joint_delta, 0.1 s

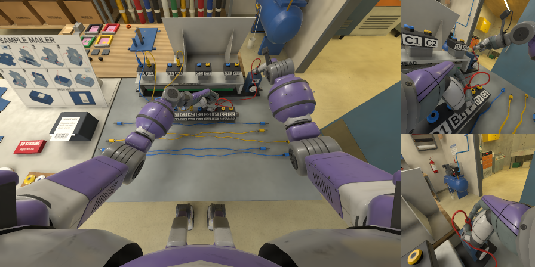R joints 50 20 -14 73 3 -49 83, 690 -271 121, 57 39 -72, 58 -82 2, 1, tips 20 35 107, 19 59 108, 7 45 63, -10 43 56. L joints 47 6 -27 62 80 -53 -15, 513 -79 58, -30 -75 -59, -89 44 -10, 0, tips 21 -37 106, 18 -59 108, 6 -45 63, -10 -43 55. Torso joints 488. Base. Head 0 63. Camera 117 0 559, 45 0 -89, 0 -100 0

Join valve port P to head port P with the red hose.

R497501502506498502501502t500499500i499502500m500500500r500500500 L497498507497512498488501t500502500i500498500m500500500r500500501 B500500500 E500499
